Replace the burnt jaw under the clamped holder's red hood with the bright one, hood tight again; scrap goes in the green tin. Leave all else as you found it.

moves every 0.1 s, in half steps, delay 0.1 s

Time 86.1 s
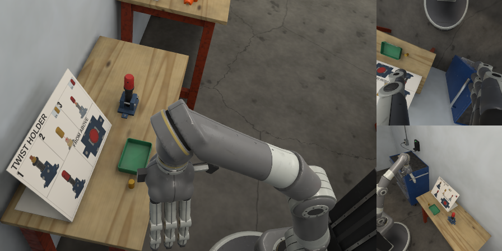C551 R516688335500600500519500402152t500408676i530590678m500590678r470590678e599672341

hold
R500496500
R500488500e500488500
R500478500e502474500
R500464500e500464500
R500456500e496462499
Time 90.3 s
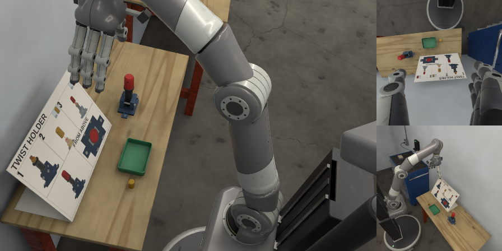C551 R473643408500600500468500405152t500408676i530590678m500590678r470590678e549627372

R503498495 B512499486
R501498494
hold
hold
hold
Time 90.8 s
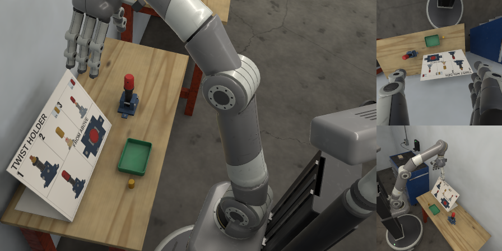C551 R471643415500600500463500407152t500408676i530590678m500590678r470590678e544627376

hold
hold
B500500500
Ri500506497r500506497
Ri500517492r500517492
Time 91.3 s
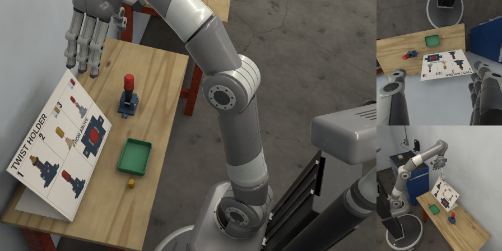C551 R471643416500600500463500407152t500408676i530590678m500590678r470590678e544627376

Ri500522488r500524487
Ri500522487r500527483
Ri500517488r500519486
Ri500513490
hold
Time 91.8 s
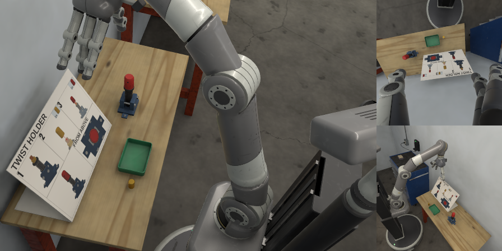C551 R471643416500600500463500407152t500407676i530619662m500590678r470622659e544627376

hold
R501508510t500504500m500496500
R503516520500506500500t500512500m500488500
R504522530500536500500e501498496
R507526535500570500500t500510499m500490499e498498488
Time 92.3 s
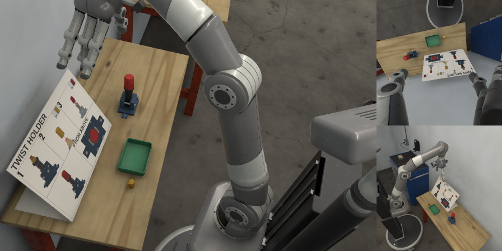C551 R472645419500600500458500409143t500415677i530624657m500582679r470624657e545627376

R507528535500584500500t500508499m500489499
R507528537500588500500t500507500m500489500
R508528539500588502500t500507500m500488500
R506530540502588502500t500507500m500487500
R507530537502590500500t500507500m500488500
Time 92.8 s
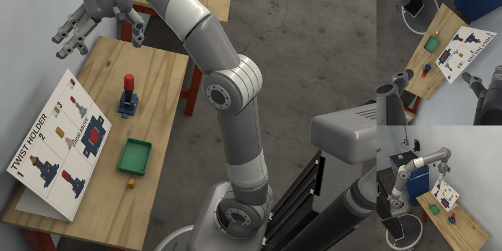C551 R473653429500600500405500469115t500427676i530624657m500565678r470624657e545626376

R505530538500592500500t500508500m500488500
R506530540500592500500t500508499m500495500
R508530539502592500500t500509499m500495500
R508532539502594502500t500510500m500496500
R508532539500596502500t500510500
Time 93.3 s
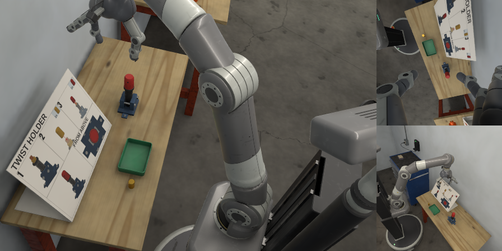C551 R475662440501600500416501555091t500438676i530624657m500552678r470624657e543627377

R508532541500596502500t500510500
R506534542500596500500t500502500i500499501m500491499r500499501
R506534540500598500500i500500499m500499500r500500499
R506536542502600500500t500503500m500497500
R508536541502600500500m500504501r500501499
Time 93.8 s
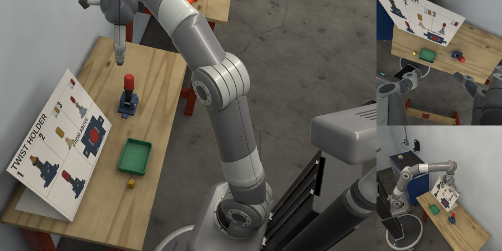C551 R477672451500600499496501600078t500445676i530623659m500546678r470623658e539630380

R508534541502600500500i500503497e476512503
R508534541502600502500i500503497e472514504
R506536540500600502500i500503497m500501500
R506536540500600500500
R508536541502600500500i500503497
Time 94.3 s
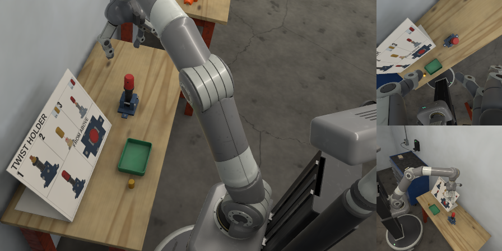C551 R479682463500600499581501559077t500449676i530619662m500549678r470625657e533634382

R506536540502600500500i500506494
R508536539502600500500
R506538542502600500500
R506538540500598500500
R507538537500598500500
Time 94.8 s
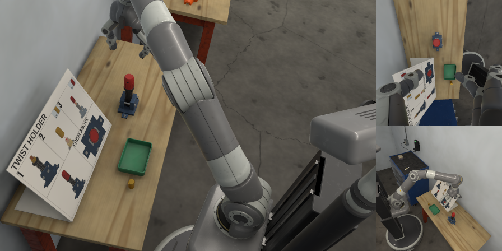C551 R481692474500600500594500467077t500449676i530619662m500549678r470625657e524641386

R507540537502600500500
R505540538502600500500
R505540536502600500500
R507542535500600500500
R506544531500596502500
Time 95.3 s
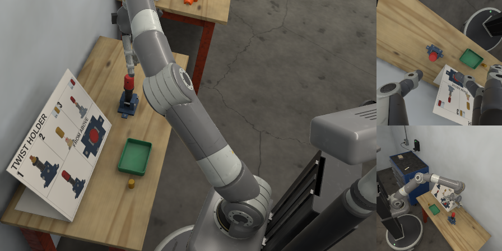C551 R483703484500600500525500403077t500449676i530619662m500549678r470625657e514652392

R506546529502588500500
R503544524502554500500e465550513
R502542516e469544506
R503544508
R500544502
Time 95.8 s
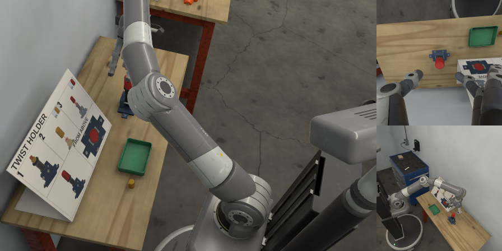C551 R484716491500600500473500404077t500449676i530619662m500549678r470625657e505665396

R500534500
R500522500500500500500
R502510500
hold
hold
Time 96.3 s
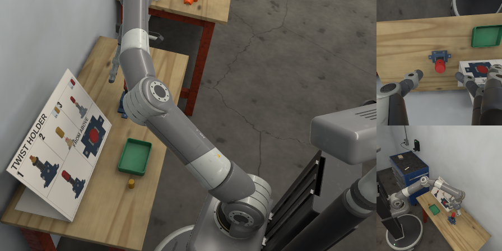C551 R484723491500600500474500404077t500449676i530619662m500549678r470625657e502668395

hold
R488512498t500508500m500492500
R479530497t500512500m500488500
R484556498t500512500m500488500
R494574499t500512500m500487500
R500568500t500512500m500487500
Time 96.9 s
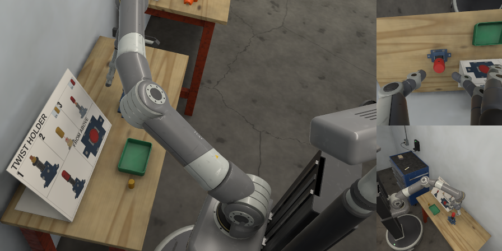C551 R481729490500600500474500404058t500458676i530619662m500539678r470625657e499672394

R502552500t500512500m500487500
R502534500t500512500m500494500
R500522500t500505500m500499500
Rt500503499m500492498r500499501
R498506498t500510496i500502498m500478492r500494505
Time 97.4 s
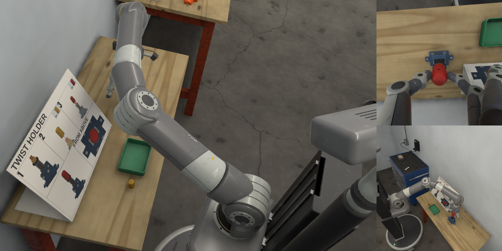C551 R481742491500600500474500404034t500471676i530619662m500528679r470625657e496677393

Rt500517493i500499501m500467486r500493506
Rt500520492i500495504m500466485r500492506
Ri500494504m500467486r500492506
Ri500494504r500492506
R500500500500492500500i500494504r500492505
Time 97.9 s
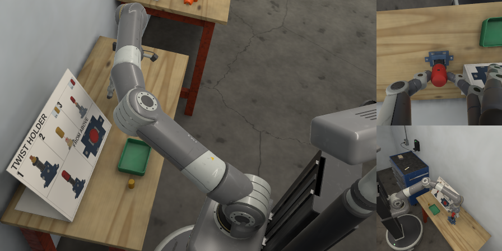C551 R481743490500600500473500404031t500472675i530614666m500526678r470616664e496677393

R500500500500454500500i500492505r500492505
R500500500500414500500i500492505r500492505
R500500500500396500500r500492505
R500500500500392500500i500496502r500492505
R500500500500392500500r500493503
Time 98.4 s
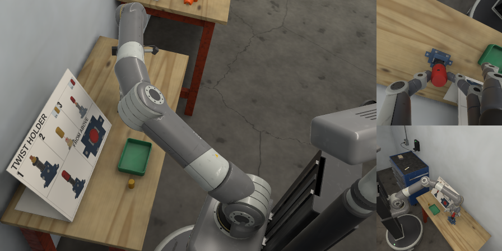C551 R481743490500600500527500404031t500472675i530603673m500525678r470604672e500671394

R500500498500394500500
R500500498500396500500i500497501r500497501e523472505
R500500498500396500500r500498501
R500500498500394500500i500497501
R500502498500394502500i500496502
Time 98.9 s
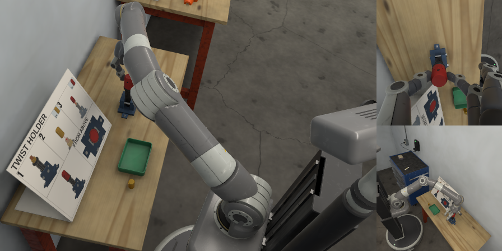C551 R481742491500600500596499474031t500471675i530599675m500525678r470596676e507662396

R500502498500394502500
R500500498500396500500
R500500498500396500500
R500502498500394500500
R502502498498394500500
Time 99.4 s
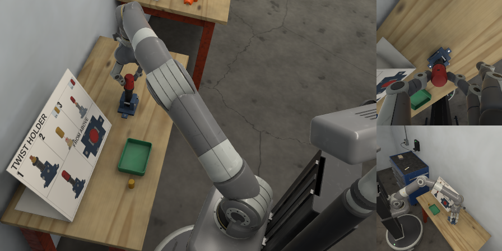C551 R481742491500600500573500569031t500472675i530595677m500525678r470595676e516655400

R502500498498396500500
R502500498500396500500
R502502498500396500500
R502502498498396500500
R502502498498394500500
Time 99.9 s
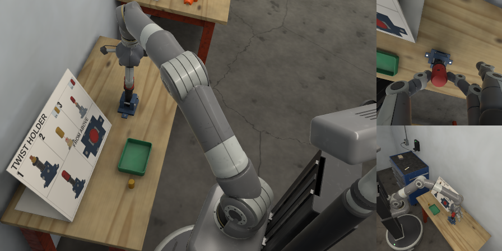C551 R481742491500600501479499598031t500472675i530595677m500526678r470595676e523650404

R502502498500394500500
R502502500500396500500
R502502500500396498500e516498512
R502502500500394498500
R502502500500394500500
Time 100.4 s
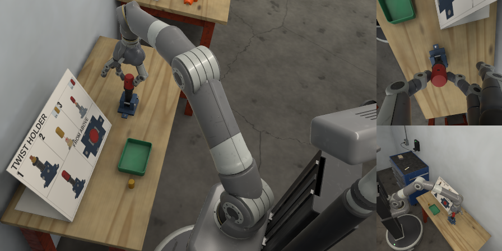C551 R481742490500600500406500533031t500472675i530595677m500525678r470595676e530649408

R502502500498396500500
R500502500500396498500
R500502500500394500500
R500502500500394500500
R500502500500396500500
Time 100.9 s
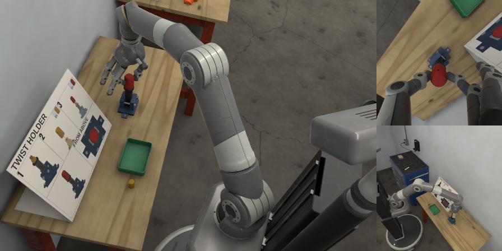C551 R481742490500600500423500437031t500471675i530595677m500525678r470595676e536648412

R500502500500398500500
R500502500500404500500
R500502500500438500500
hold
hold
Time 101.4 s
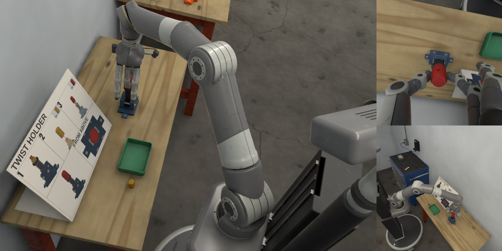C551 R481742490500600500499500400031t500471675i530595677m500525678r470595676e540648415

hold
Rt500511497m500481494
Rt500501500m500498500
Rt500499500m500501500
R498502500500508500500t500498500m500502500
R500502500500544500500t500497500m500503500
R500502500500582500500t500496500m500503500
